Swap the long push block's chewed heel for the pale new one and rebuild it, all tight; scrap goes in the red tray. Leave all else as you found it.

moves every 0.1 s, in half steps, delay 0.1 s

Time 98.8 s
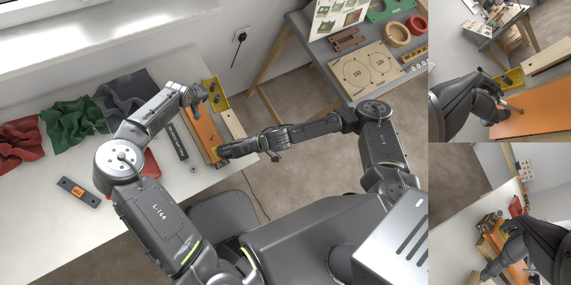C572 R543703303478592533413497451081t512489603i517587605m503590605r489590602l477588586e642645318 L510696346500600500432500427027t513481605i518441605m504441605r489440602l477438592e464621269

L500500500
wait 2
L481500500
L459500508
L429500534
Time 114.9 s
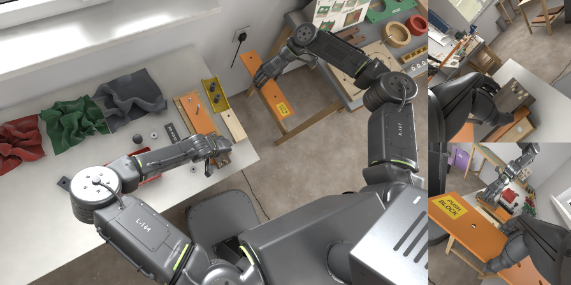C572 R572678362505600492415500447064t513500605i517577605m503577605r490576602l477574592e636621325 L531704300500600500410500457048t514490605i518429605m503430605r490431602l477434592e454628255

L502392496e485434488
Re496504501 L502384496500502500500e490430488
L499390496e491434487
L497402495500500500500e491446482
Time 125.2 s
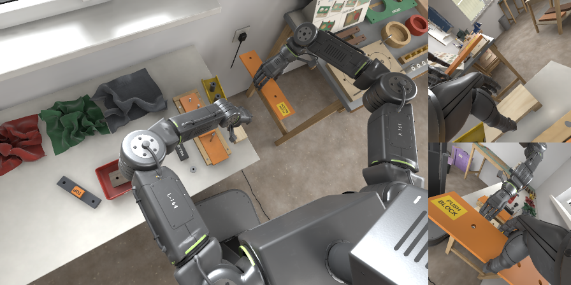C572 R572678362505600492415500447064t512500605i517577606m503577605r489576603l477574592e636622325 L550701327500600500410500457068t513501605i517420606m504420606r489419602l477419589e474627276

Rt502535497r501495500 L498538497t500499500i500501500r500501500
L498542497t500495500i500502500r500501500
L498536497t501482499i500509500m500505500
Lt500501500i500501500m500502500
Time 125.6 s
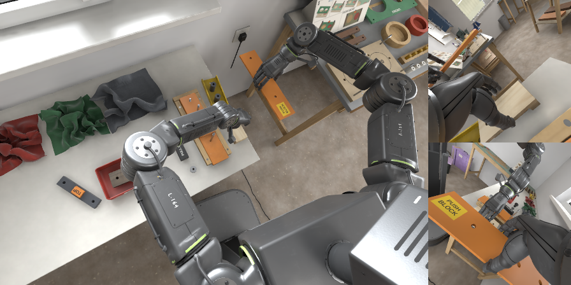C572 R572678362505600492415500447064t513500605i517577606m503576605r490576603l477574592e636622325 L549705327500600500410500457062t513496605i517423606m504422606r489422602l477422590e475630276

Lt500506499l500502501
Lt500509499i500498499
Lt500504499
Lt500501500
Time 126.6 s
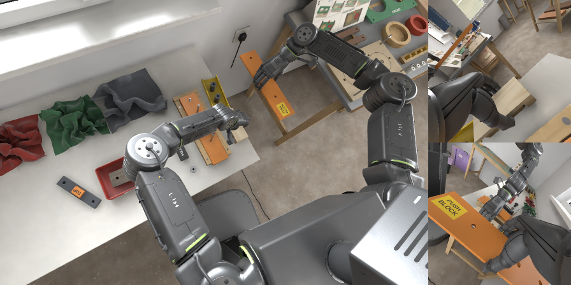C572 R572678362505600492415500447064t513500605i517577606m503576605r490576603l477574592e636622325 L549708327500600500410500457055t513495604i517427605m504427605r490426602l477427592e476632276

Lt499500500i500501500m500505500r500505500l500504500
Lt500499500i500501500m499500500r500506500l500503500
Lt501484499i500508500m500502500r500504500
Lt502469494i500515498m500506499
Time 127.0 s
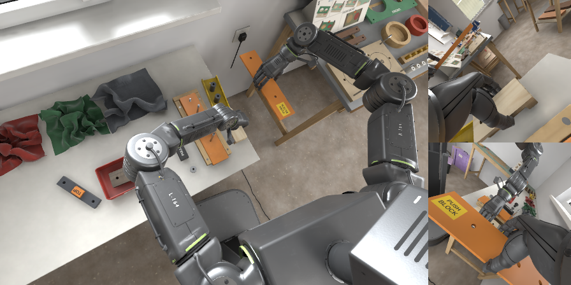C572 R572678362505600492415500447064t513500605i517577606m503576605r490576603l477574592e636622325 L549708327500600500410500457052t513495604i517430605m503430605r489431602l477432592e476632276

Lt503460489i500520497m500510498r500504499
Lt502462490
L501496497t502462489i499523496m500512498l499503500
L501482497e499486503
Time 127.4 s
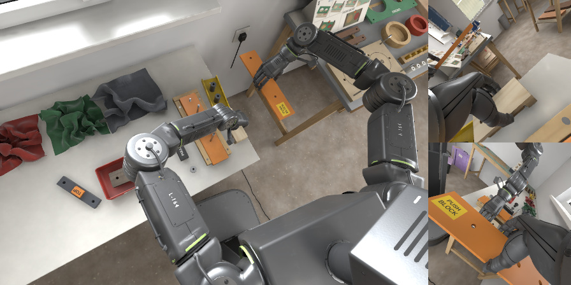C572 R572678362505600492415500447064t513500605i517577606m503576605r490576603l477574592e636622325 L549708327500600500410500457048t514491605i518430605m503430605r489431602l477433592e476632276

L499462496
Rt500535497 L499434496
L498408494
L497384492e478432493
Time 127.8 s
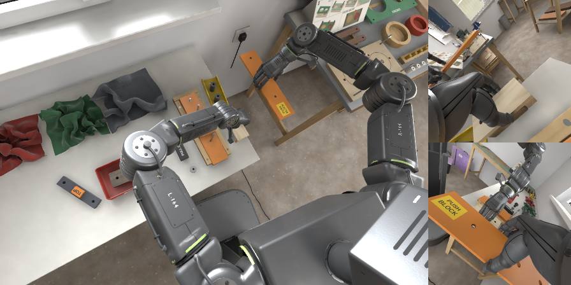C572 R572678362505600492415500447064t513500605i517577606m503576605r490576603l477574592e636622325 L549702327500600500410500457048t514491605i517430605m503431605r489431602l477436592e475629276

L492374484e472424487
L476384460
L458408432
L440440405
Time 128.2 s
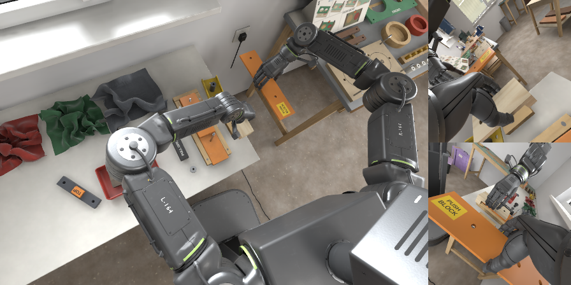C572 R572678362505600492415500447064t513500605i517577606m503576605r490576603l477574592e636621325 L548684324500600501410500457048t514491605i517430605m503431605r489431602l477436592e471618274

L430468390t501462489r501505500
L428488387e423482412
L435498394
L452508419
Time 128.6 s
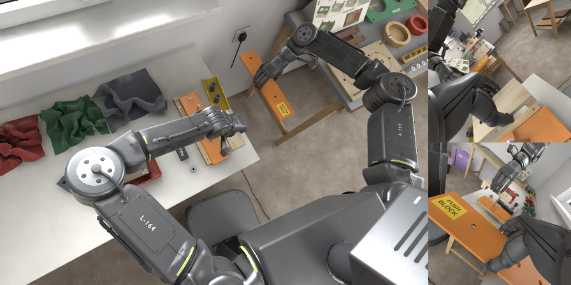C572 R572678362505600492415500447064t513500605i517577606m503576605r490576603l477574592e636622325 L537679309500600501410501457048t513491605i517430605m503431605r489431602l477436592e458612262

L468516444
L483516470
L492512484
Lt500462489
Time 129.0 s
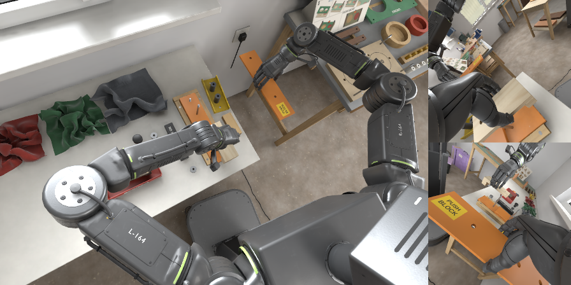C572 R572678362505600492415500447064t513500605i517577606m503576605r490576603l477574592e636621325 L532681301500600501410501457048t513491605i517430605m503431605r489431602l477436592e452612254

hold
hold
hold
hold
L501500497
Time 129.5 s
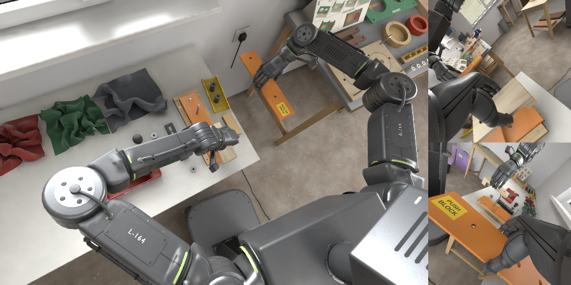C572 R572678362505600492415500447064t513500605i517577606m503576605r490576603l477574592e636621325 L532681300500600500410500457048t512491605i517431605m503431605r489431602l477436592e451612253

L499500496
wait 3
L497504495
L497510495499498498500
L495512496
L496510498
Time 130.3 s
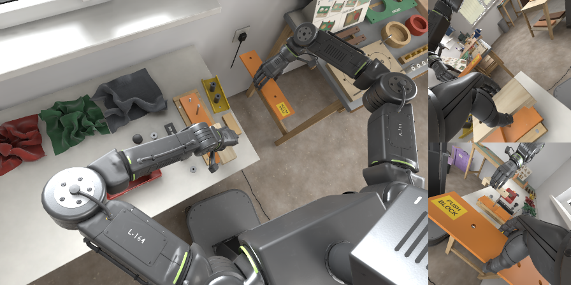C572 R572678362505600492415500447064t513500605i517577606m503576605r490576603l477574592e636621325 L531682300500600500410500457048t512491605i517431605m503431605r489431602l477436592e451613253

L496506498
L497504495
L500502493
L503500491
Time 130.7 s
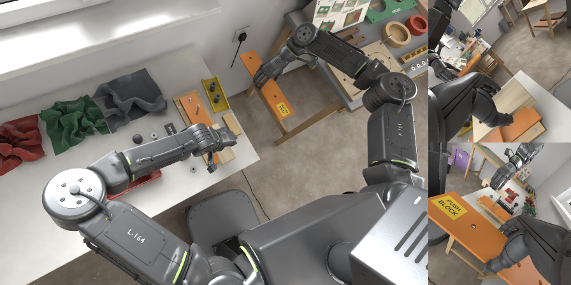C572 R572678362505600492415500447064t513500605i517577606m503576605r490576603l477574592e636621325 L530683300501600500410501456048t512491605i517431605m503431605r489431602l477436592e451614252

L506500494
L506500498
L504500502
L499500503
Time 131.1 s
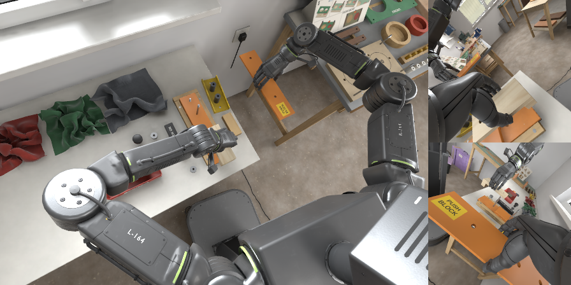C572 R572678362505600492415500447064t513500605i517577606m503576605r490576603l477574592e636621325 L531684299501600500410501456048t512491605i517431605m503430605r489431602l477436592e451614252

L497502499
L498506497
hold
hold
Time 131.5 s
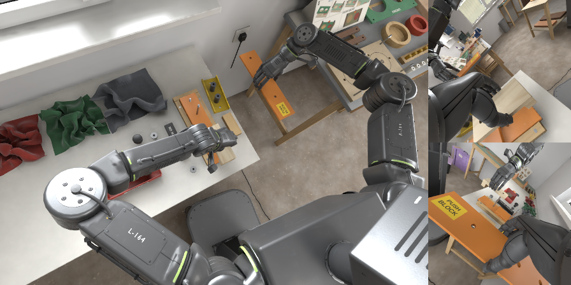C572 R572678362505600492415500447064t513500605i517577606m503576605r490576603l477574592e636621325 L531684300501600499410501456048t512491605i517431605m503430605r489431602l477436592e451614253

hold
Lt503462489i501522496
hold
hold
L501516497
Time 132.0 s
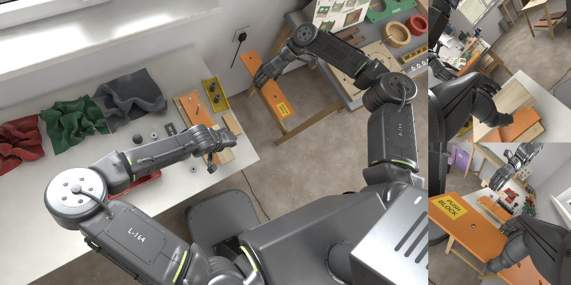C572 R572678362505600492415500447064t513500605i517577606m503576605r490576603l477574592e636621325 L531685300501600500410501456048t512491605i518431605m503430605r490431602l477436592e451615253

L501536497
L501562497
L499578498e510542515
L499578498e514542517
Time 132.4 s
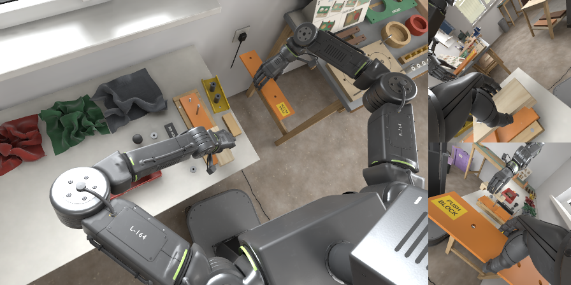C572 R572678362505600492415500447064t513500605i517577606m503576605r490576603l477574592e636621325 L531691300501600499410501456048t512491605i518431605m503430605r490431602l477436592e451617253

L499570498
Rt499535496i500481499m501489499r500495500 L501556497
L501548497
L501542497
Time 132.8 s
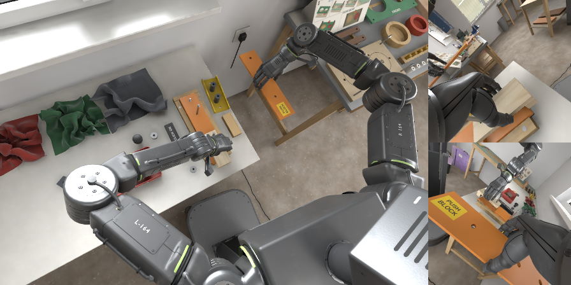C572 R572678362505600492415500447064t512500605i518577606m503577605r490576603l477574592e636621325 L531702300501600499410501456048t512491605i518431605m503430605r490431602l477436592e453623255

L501538497
L501526497
hold
hold
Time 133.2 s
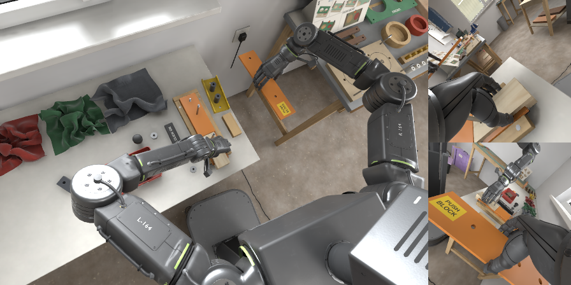C572 R572678362505600492415500447064t511500605i518576606m504577605r490576603l477574592e636622325 L531707300501600499410501456048t513491605i518431605m503430605r490431602l477436592e454628256

Rt502535497
hold
hold
L501498497
Lt503462489i499522496
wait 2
Rt503535497 L501500497t501476496i499514499m500507499r500503500
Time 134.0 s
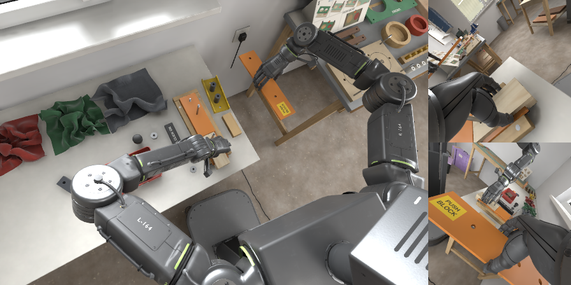C572 R572678362505600492415500447064t512500605i518577606m504577605r490576603l477574592e636622325 L531707300501600500410501456048t513491605i518431605m503430605r490431602l477436592e454628256

Lt500496500i500502500m500501500r500501500
L501502497t500501500i500499500m500499500r500499500l500499500
Lt500501500i501499500m500499500r500498500l500498500
Lt500501500i501498500m500498500r500497500l500497500
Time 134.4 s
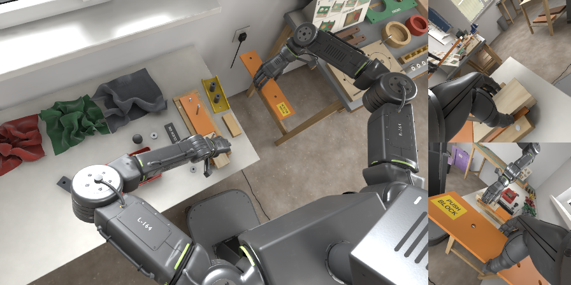C572 R572678362505600492415500447064t513500605i518577606m504576605r490576603l477574592e636622325 L531707300501600500410501456051t513493605i518429605m503429605r490430603l477435592e454628256

Lt500502500i500498500m500497500r500497500l500497500
Lt500508499i500493500m500492500r500493500l500491500
Lt500508500i499491500m500487500r500491500l500489499
Lt500505500i500495500m500487500r500495500l501492498
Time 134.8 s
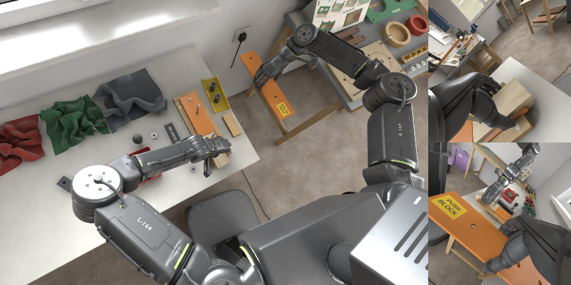C572 R572678362505600492415500447064t513500605i518577606m504576605r490576603l477574592e636622325 L531708300501600500410501456062t513498604i518423606m503424605r489424603l476427592e454628256

Lt500501500i499500500m500496500l500495498
Lt500499500m500504500
Li500501500m500506500
L501492497t500499500
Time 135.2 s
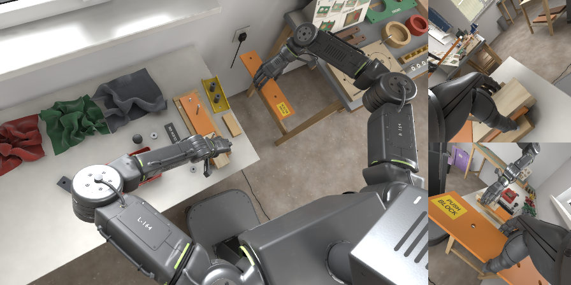C572 R572678362505600492415500447064t513500605i518577606m504576605r490576603l477574592e636622325 L531708300501600500410501456068t513501604i517421606m503419605r489420603l477422590e454628256

L501480497
L494462494500496500500
L481444489500492500500
R493496493 L456440484500482500500
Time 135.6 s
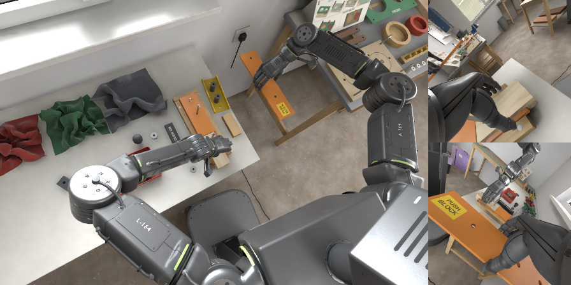C572 R572678362505600492415500447064t513500605i518577606m504576605r490576603l477574592e636622325 L530704300501600500411501455066t513500604i518422606m503421605r489420603l477421590e454627256

R479496483 L424452471500472500500
R457498468 L395472464500462500500
R433498453 L378486460501456502500e448486374
R413498440t500535497m500490499 L369492464501456502500
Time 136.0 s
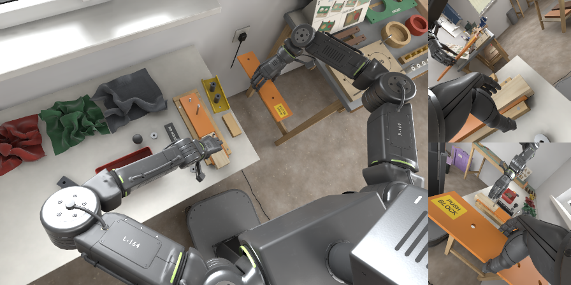C572 R569678360505600492415500447064t513500605i518577606m504576605r490576603l477574592e635622325 L519698296501600500418501442066t513500604i518422606m503421605r489420603l477421590e447623244

R400498432501500502500e461496509 L366496478499462503500
R393498424e450496511 L365498495498470501500
R389498422501500502500e444496510 L366500519498480501500
R386498422e433498511 L367502535
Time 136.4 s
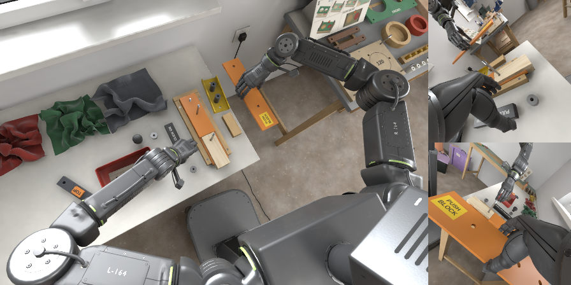C572 R553678350505600493415500447064t513500605i518577606m503576605r490576603l477574592e630621327 L498697293501600500431500427066t513500604i518422606m503421605r489420603l477421590e441620226

R386500422e429498508 L368500546501494502500
R386498422e421498507 L369500552
R386498422e420500502 L372500553
R389498422e413500499 L377500552
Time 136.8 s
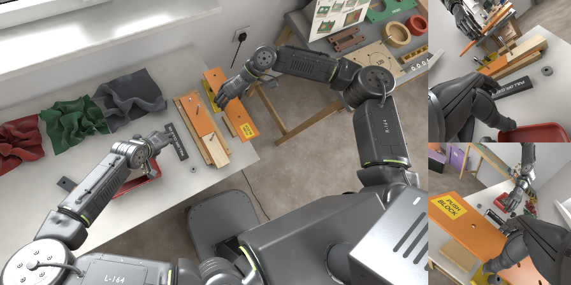C572 R535679338505600493415501447064t513500605i518577606m503576605r490576603l477574592e620621328 L477698301500600500434500425066t513500604i518422606m503421605r489420603l477421590e440619222

R398500428e416500496 L384500550
R414504439e426504493 L402504543
R443514456501502502500e448510494 L432512531
R468520473e468514495 L459518517
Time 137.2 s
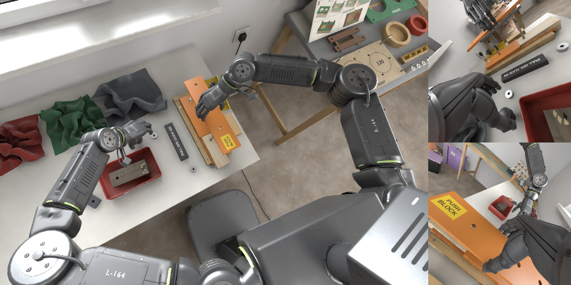C572 R519679328505600493415501447064t513500605i518577606m503576605r490576603l477574592e607620328 L459698309500600500434500425066t513500604i518422606m503421605r489420603l477421590e441622225

R488516486e482510498 L481514510
hold
R501502497 L498502501
hold
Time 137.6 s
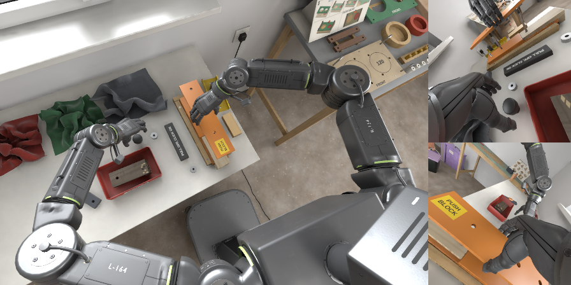C572 R516682326504600493415500448064t513500605i518577606m503576605r490576603l477574592e603622328 L455701311500600500434500425066t513500604i518422606m503421605r489420603l477421590e442624228

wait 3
R504498499
hold
R507498500 L504496499
R507498500
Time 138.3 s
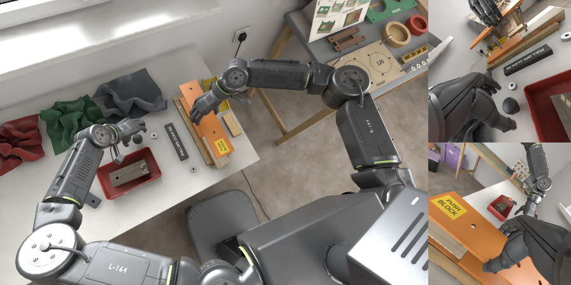C572 R516682326504600493415500448064t513500605i518577606m503576605r490576603l477574592e603622328 L455701311500600500434500425066t513500604i518422606m503421605r489420603l477421590e442624228

hold
hold
R504498499 L504498499
hold
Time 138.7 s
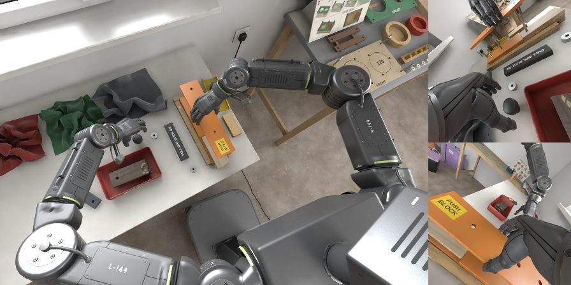C572 R516682326504600493415500448064t513500605i518577606m503576605r490576603l477574592e604622328 L455701311500600500434500425066t513500604i518422606m503421605r489420603l477421590e442624228

hold
R502504499
R502510499
R500512500
R500508500
R501504497
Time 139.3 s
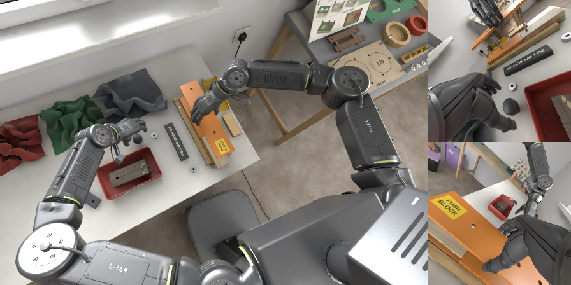C572 R516683326504600493415500448064t513500605i518577606m503576605r490576603l477574592e603623327 L455701311500600500434500425066t513500604i518422606m503421605r489420603l477421590e442624228

R501502494
R503502493
R506502494
R506500498
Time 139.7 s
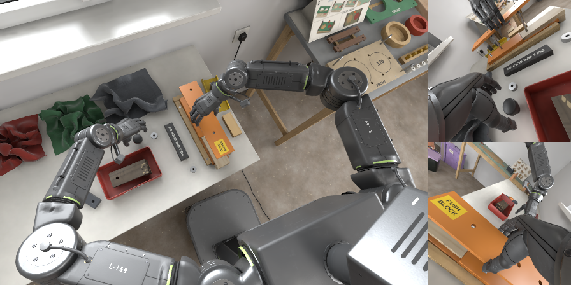C572 R516684326504600493415500448064t513500605i518577606m503576605r490576603l477574592e603623327 L455701311500600500434500425066t513500604i518422606m503421605r489420603l477421590e442624228

R507498500
R505498504
R502498503t499535496i499481499r501495500
R501502502
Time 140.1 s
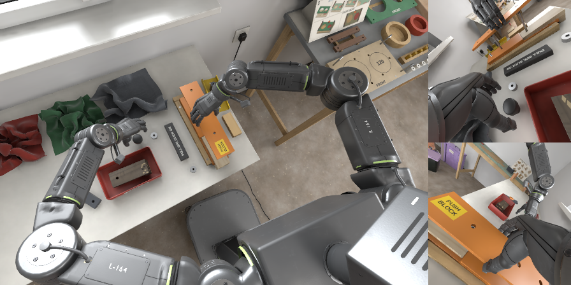C572 R516685326504600493415500448064t513500605i518577606m503576605r490576603l477574592e604623327 L455701311500600500434500425066t513500604i518422606m503421605r489420603l477421590e442624228

R501506497
R502506496
hold
hold
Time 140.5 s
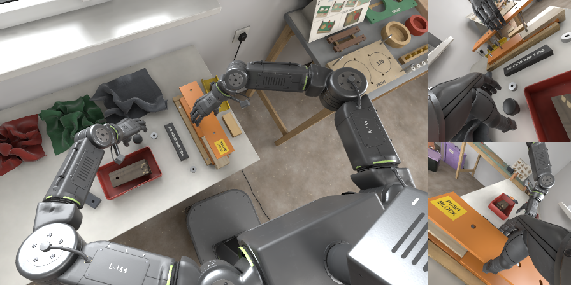C572 R516686326504600493415500448064t512500605i517577606m503576605r490576603l477574592e603624327 L455701311500600500434500425066t513500604i518422606m503421605r489420603l477421590e442624228

hold
hold
Rt501535497
R502498499
R501498497
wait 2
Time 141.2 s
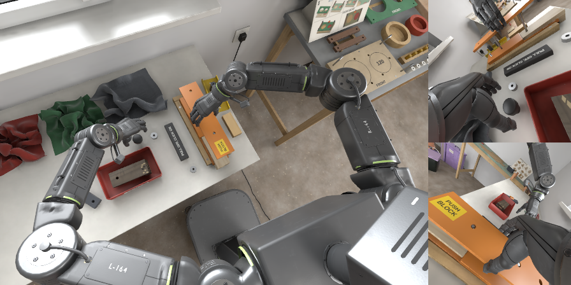C572 R516686326504600493415500448064t512500605i517576606m503576605r490576603l477574592e603624327 L455701311500600500434500425066t513500604i518422606m503421605r489420603l477421590e442624228

hold
R503510498 L503514498t500494500i500504500m500505500r500504500l500506501
R503526498t502536497m500490499 L503530501t500488500i500510500m500511500r500510500
R502550499 L503542501i500511500m500511500r500511500l500505501
R502566499e483540492 L503542501t500495500i500501500m500501500r500506499l500502499
